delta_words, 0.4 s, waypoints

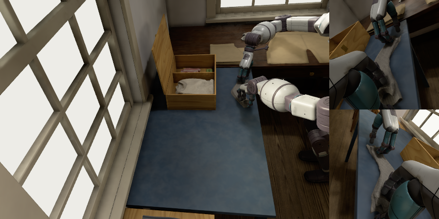R 425 1125 1497, -1 100 -3, -60 -3 -80, 50, tips 21 22 154, 30 93 155, 6 93 155. L 377 1126 1250, -1 100 3, 30 3 -95, 50, tips 21 -23 153, 30 -94 154, 5 -93 154. Base. Camera 1156, -8 67 74, 99 11 0

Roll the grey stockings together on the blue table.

R left 1 up 1 near 1 tipaway 0 open 7t500497500i500504500m500504500 L right 1 up 25 near 7 open 1t500500500i500500500m500500500 B500500500
